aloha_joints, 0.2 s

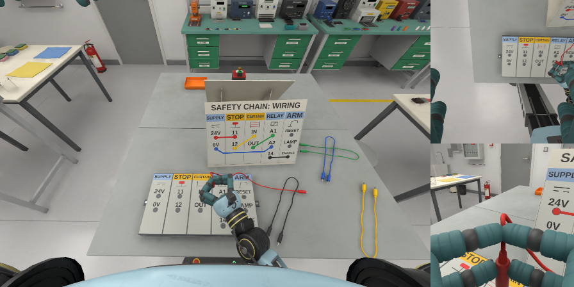R joints -38 10 -33 123 -152 -3 -131, 358 16 1031, 85 52 -4, 52 -86 0, 0, tips 19 -5 108, 19 6 108, -19 12 108, -19 -11 108. L joints 153 23 -138 53 -39 115 -74, 469 271 1467, 0 0 -100, 0 -100 0, 112, tips 19 66 131, 19 -66 131, -19 -66 131, -19 66 131. Torso joints 832. Base. Head 0 53. Camera 127 0 1524, 61 0 -80, 0 -100 0
[2.670, 0.408, -2.403, 0.917, -0.675, 2.004, -1.293, 1.00, 0.019, 0.066, 0.131, 0.019, -0.066, 0.131, -0.019, -0.066, 0.131, -0.019, 0.066, 0.131, -0.671, 0.167, -0.576, 2.147, -2.661, -0.045, -2.281, 0.00, 0.019, -0.005, 0.108, 0.019, 0.006, 0.108, -0.019, 0.012, 0.108, -0.019, -0.011, 0.108, 0.832, 0.000, 0.000, 0.000, 0.001, 0.919]

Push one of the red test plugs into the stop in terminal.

[2.671, 0.411, -2.403, 0.918, -0.676, 2.004, -1.294, 1.00, 0.019, 0.066, 0.131, 0.019, -0.066, 0.131, -0.019, -0.066, 0.131, -0.019, 0.066, 0.131, -0.672, 0.165, -0.577, 2.146, -2.663, -0.044, -2.282, 0.00, 0.019, 0.000, 0.104, 0.019, -0.002, 0.101, -0.019, 0.003, 0.102, -0.019, -0.003, 0.103, 0.832, 0.000, 0.004, 0.000, 0.001, 0.919]
